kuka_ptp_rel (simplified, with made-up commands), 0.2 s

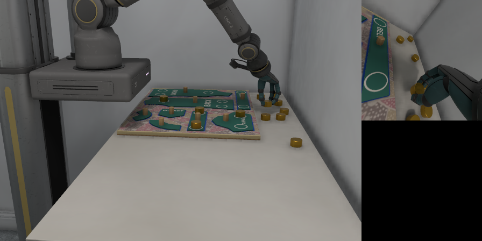R joints 8 58 26 90 13 5 -53, 566 168 45, 0 0 -100, 76 65 0, 24, tips 13 21 104, 18 57 106, 4 57 105. Torso joints 567. Base. Camera 423 -1047 365, -11 94 -31, 99 12 0

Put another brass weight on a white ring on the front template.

GRIP(8.6)
SET_thumb({thumb_x 0.0, thumb_y 1.0, thumb_z 0.0})
SET_middle({middle_x -0.4, middle_y -1.0, middle_z -0.2})
